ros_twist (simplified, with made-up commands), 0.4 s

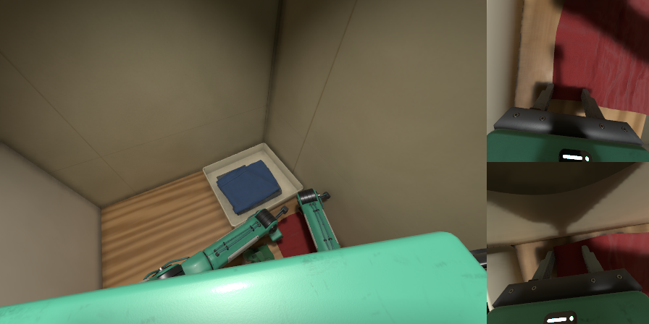R 447 -396 18, 6 -32 -94, -95 -31 5, 56. L 378 -202 19, 5 -32 -95, -95 -31 6, 56. Base. Head -9 52. Camera 130 -14 905, 61 -9 -79, -15 -99 0

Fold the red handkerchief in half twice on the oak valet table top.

right_twist: {linear: {x: -0.004, y: -0.002, z: -0.016}, angular: {x: 0.02, y: -0.05, z: 0.00}}
right_gripper: {position: 0.056}
left_twist: {linear: {x: -0.005, y: 0.000, z: -0.014}, angular: {x: 0.02, y: -0.05, z: 0.00}}
left_gripper: {position: 0.056}
cmd_vel: {linear: {x: 0.001, y: 0.000}, angular: {z: 0.002}}
head: {pan: 0.00, tilt: 0.00}
